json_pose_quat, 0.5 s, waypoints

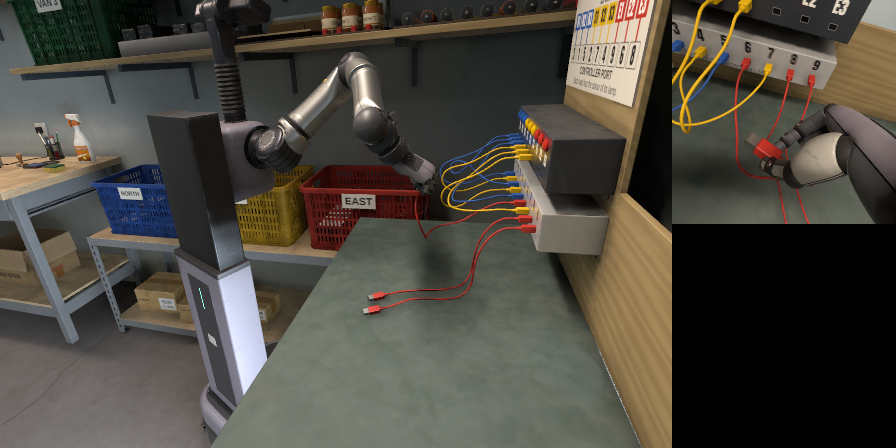R 162 -548 244, 50 24 -83, 18 -97 -18, 3, tips 15 28 104, 13 51 105, 5 38 53, -8 36 47. Base. Camera -558 -993 521, 65 66 -39, 69 -72 -7
{"arm": {"position": [0.162, -0.548, 0.244], "rotation": [0.110, -0.956, -0.063, -0.267], "gripper": 0.003, "thumb": [0.015, 0.028, 0.104], "index": [0.013, 0.051, 0.105], "middle": [0.005, 0.038, 0.053], "ring": [-0.008, 0.036, 0.047]}, "base": [0.000, 0.000, 0.000]}

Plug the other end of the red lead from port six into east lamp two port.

{"arm": {"position": [0.155, -0.554, 0.294], "rotation": [-0.006, -0.937, 0.204, -0.284], "gripper": 0.000, "thumb": [0.015, 0.038, 0.101], "index": [0.015, 0.039, 0.102]}}
